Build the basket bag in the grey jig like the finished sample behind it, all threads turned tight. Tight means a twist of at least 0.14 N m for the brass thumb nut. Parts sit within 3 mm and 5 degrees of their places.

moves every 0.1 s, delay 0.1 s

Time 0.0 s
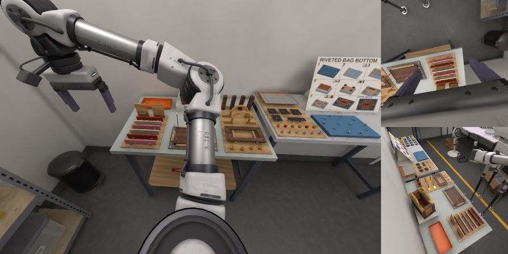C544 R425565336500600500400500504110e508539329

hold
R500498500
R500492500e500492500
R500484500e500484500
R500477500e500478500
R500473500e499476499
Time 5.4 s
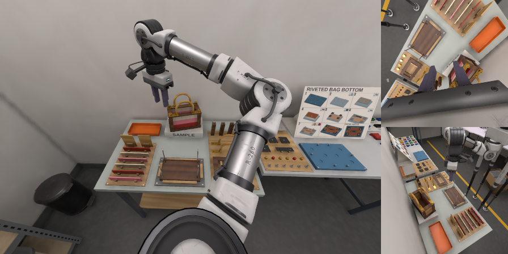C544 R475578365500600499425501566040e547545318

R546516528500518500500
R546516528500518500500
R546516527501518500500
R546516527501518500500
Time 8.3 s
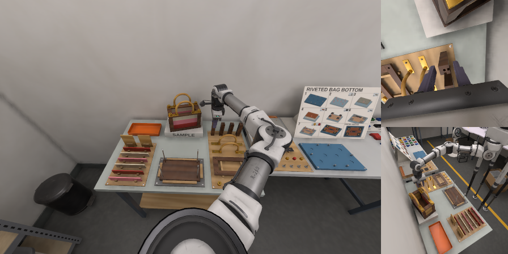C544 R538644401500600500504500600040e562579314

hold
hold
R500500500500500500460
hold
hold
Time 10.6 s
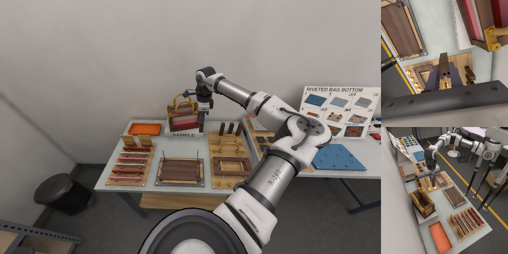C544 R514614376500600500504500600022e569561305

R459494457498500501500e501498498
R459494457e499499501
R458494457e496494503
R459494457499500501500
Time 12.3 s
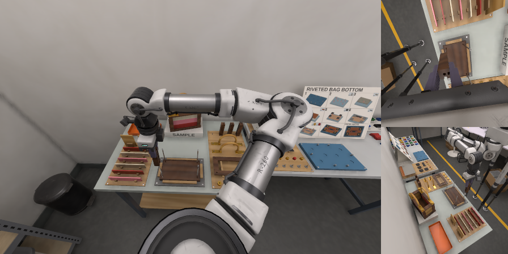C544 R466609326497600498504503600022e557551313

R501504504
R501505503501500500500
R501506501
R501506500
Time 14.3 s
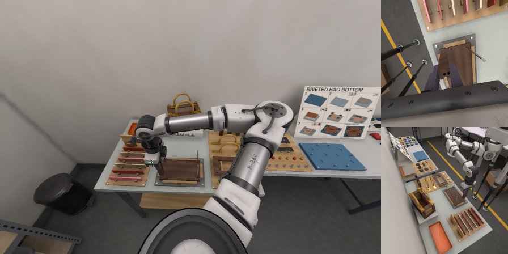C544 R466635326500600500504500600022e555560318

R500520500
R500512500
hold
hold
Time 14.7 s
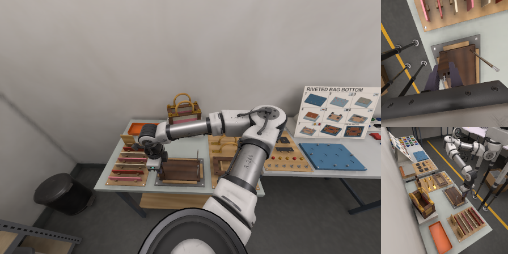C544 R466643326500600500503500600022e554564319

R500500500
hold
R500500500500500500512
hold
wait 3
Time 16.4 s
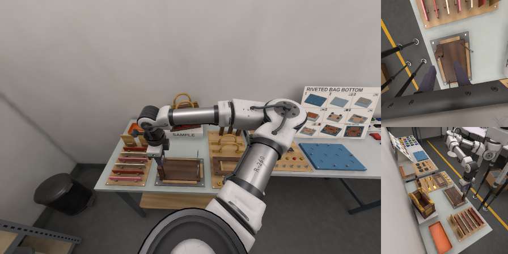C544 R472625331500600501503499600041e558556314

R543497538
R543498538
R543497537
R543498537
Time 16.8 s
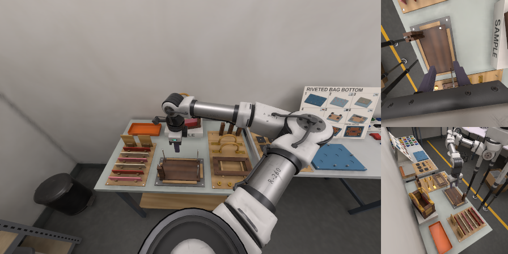C544 R489624346500600500504500600041e568559305

R543498537
R543498538
R543497538
R543497537
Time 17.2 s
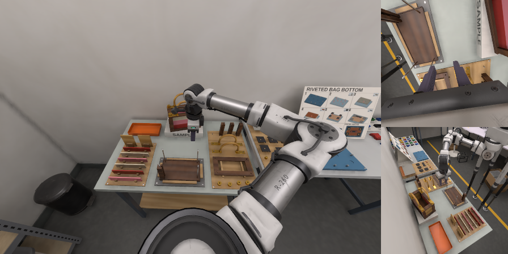C544 R507623361500600500503500600041e573561300

R543497537
R542497538
R542497538
R543497538
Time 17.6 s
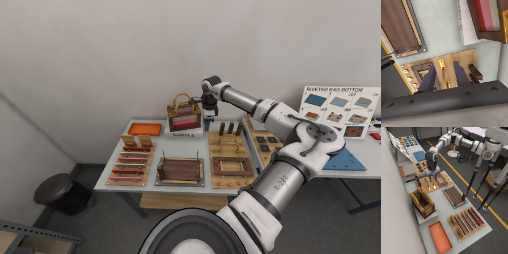C544 R524622377499600499504501600041e573562300

R543499537
R541506536
R539514535
R535523532
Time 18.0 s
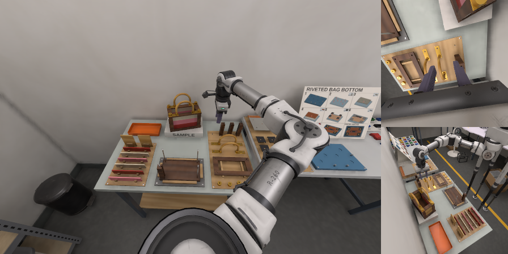C544 R541623391499600499504501600041e570564305

R530528527
R519528518
R509522510501500499500
R503513504
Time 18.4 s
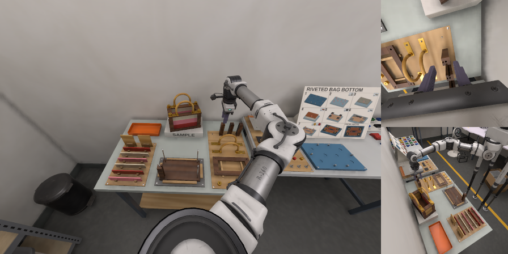C544 R552633400499600499504501600041e565571311

R501505501
hold
hold
hold
hold
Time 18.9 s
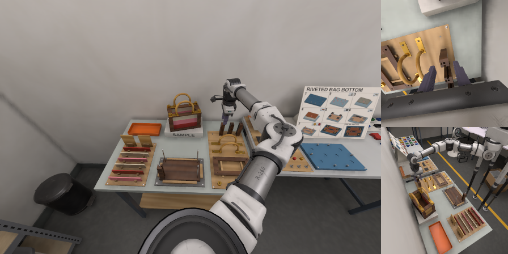C544 R553636401500600500504500600041e564573312

R499507500
R499514500
R499520500
R499521500
R500519500
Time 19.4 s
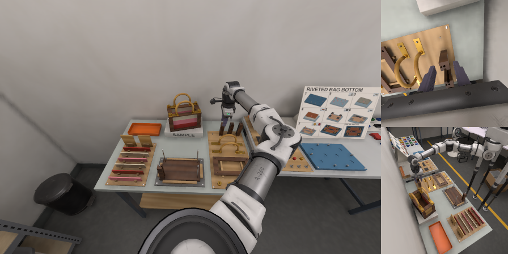C544 R552640401500600500504500600041e564575312

R500516500
R500509500
hold
hold
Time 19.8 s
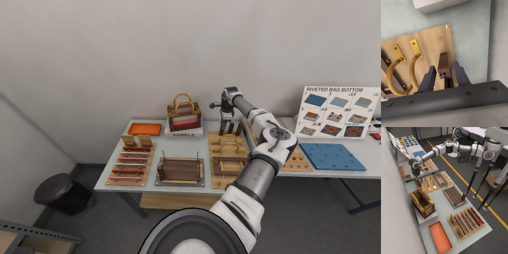C544 R552647401500600500504500600041e564578312

R500500500500500500460
hold
hold
hold
hold
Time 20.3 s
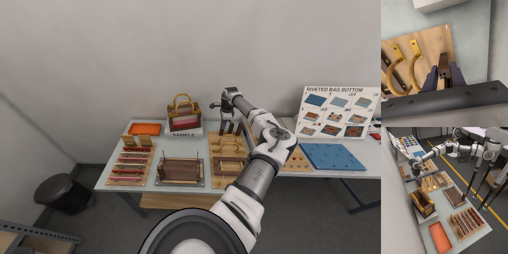C544 R552647401500600500504500600022e564578312

hold
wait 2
R500487500
R498474499
R490460493
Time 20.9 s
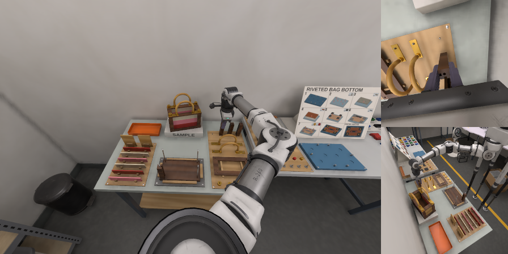C544 R552646401500600500504500600021e564577312

R480456487499500500500
R470455481
R463460478
R459468474
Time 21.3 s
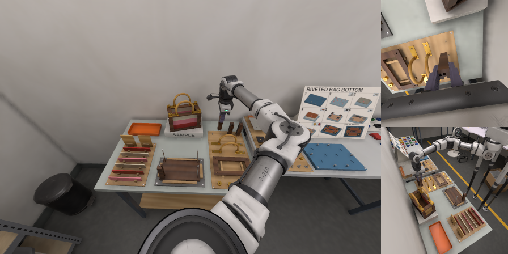C544 R543626395500600499503501600021e567566308

R456474472499500501500
R453480470
R451484469499500501500
R450488468
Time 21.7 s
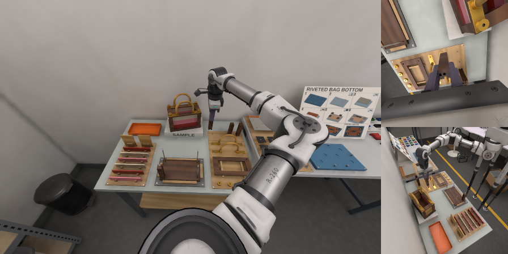C544 R527617386500600499504501600021e568560306

R450489469499500501500
R450490469
R449491469499500501500
R450491468499500501500
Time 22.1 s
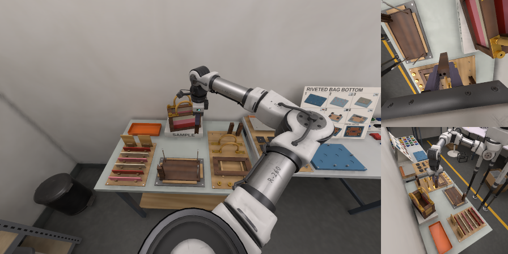C544 R507612373500600499503501600021e567556306

R450491469499500501500
R450491469499500501500
R450492469499500501500
R451494469
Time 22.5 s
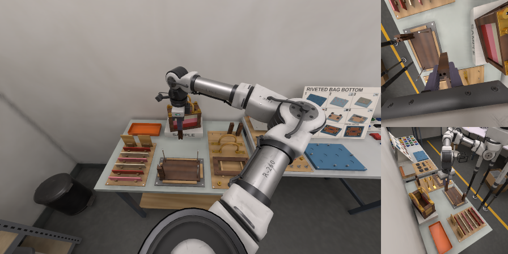C544 R484608359499600498504502600021e559551311

R454497471499500501500
R468506479
R483513489
R494511496
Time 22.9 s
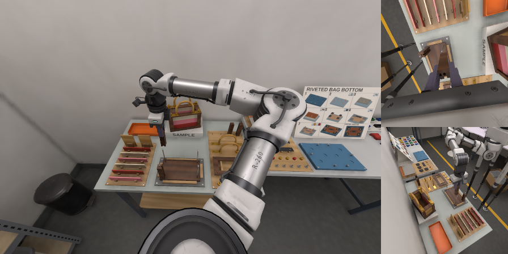C544 R469607349498600497504503600021e553549316

R498504499
hold
hold
R501501500
R501504500
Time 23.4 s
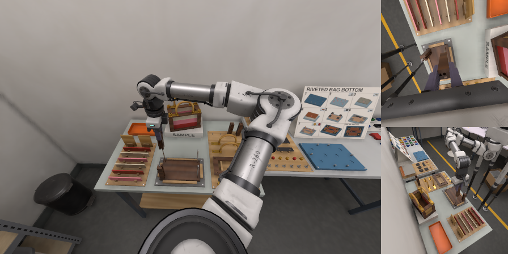C544 R467610348498600497504503600021e552550316

R500506500501500500500
R500506500
R500506500
R500506500
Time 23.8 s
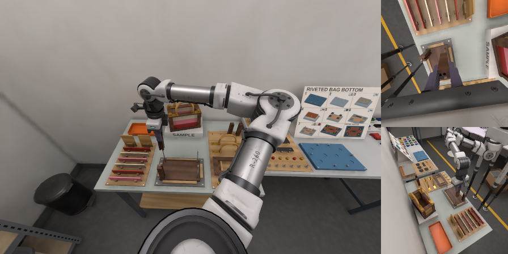C544 R467612348498600498504502600021e553551316

R500506500
R500506500
R500505500
R500504500
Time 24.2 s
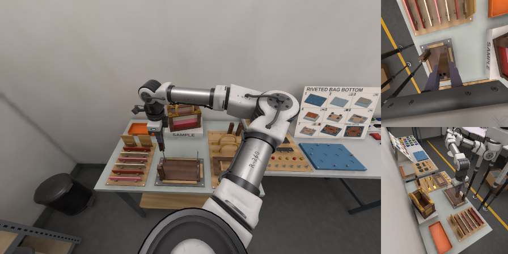C544 R467615348498600498504502600021e553552317

hold
hold
hold
R499509499501500498500
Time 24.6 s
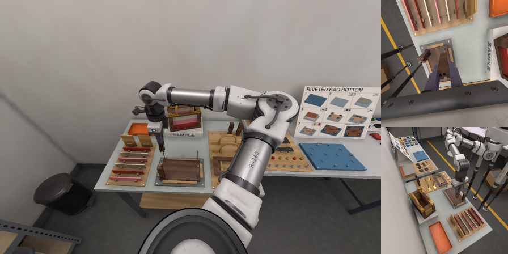C544 R467616348498600498504502600021e553552317

R498519498502500497500
R498528498502500498500e497512506
R500533499
R500536500
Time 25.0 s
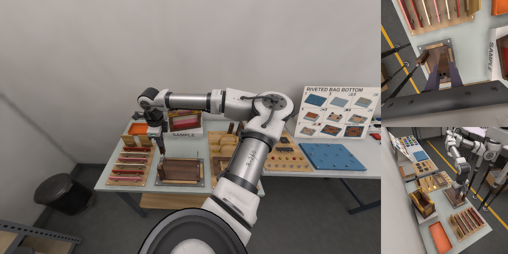C544 R467622347501600500504500600021e552554319

R500537500
R500534500
R501530500
R501520500
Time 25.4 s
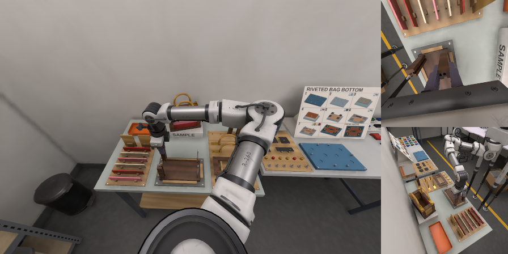C544 R467637347500600500504500600021e551562321

R500512500
hold
hold
hold
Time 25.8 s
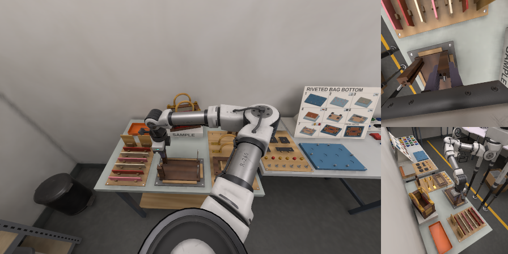C544 R467643347500600500504500600021e551565321

R500500500500500500513
hold
hold
hold
hold
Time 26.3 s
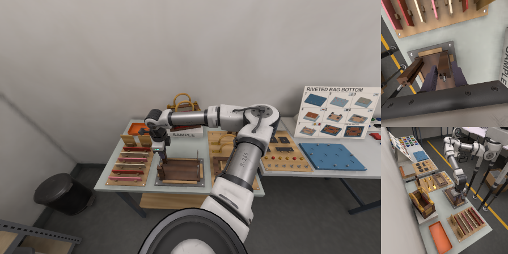C544 R467643347500600500504500600034e551565321

hold
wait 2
R500488500
R501474500500500500506
R503459502
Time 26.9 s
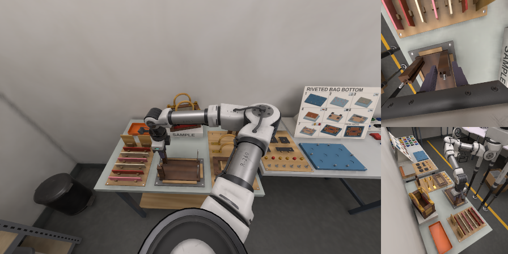C544 R467640347500600500504500600034e551564321

R509454505
R525467514
R542487522
R552501528500501500500
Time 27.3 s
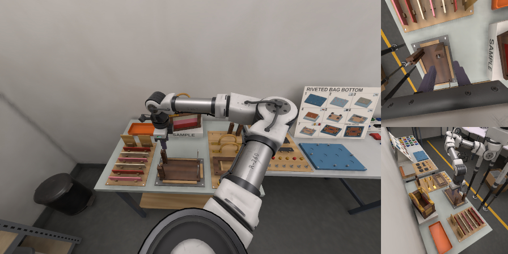C544 R476625352500600500504500600040e558556315

R554504529
R553504529
R552504528
R552504528
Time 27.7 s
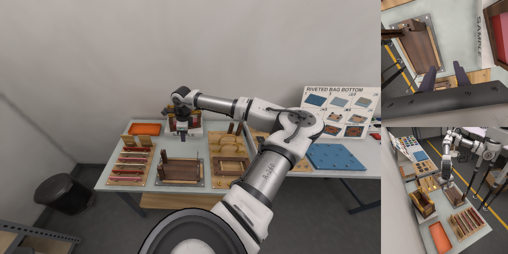C544 R495626362500600500504500600040e565558308

R553504528
R553503529500501499500
R553503529
R552504528
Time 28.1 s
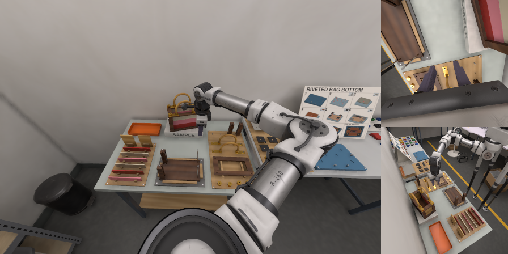C544 R517628374500600500505500600040e571561303

R553504528
R553503528501501500500
R552503529
R552504529
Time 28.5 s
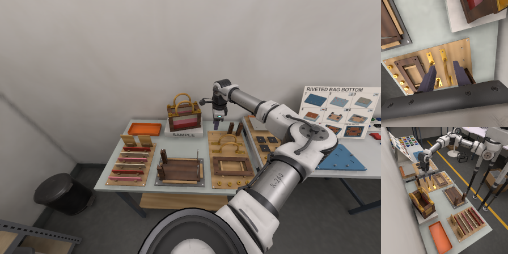C544 R539629385500600500506500600040e572564302

R551504529
R550503527
R545504524
R532509518
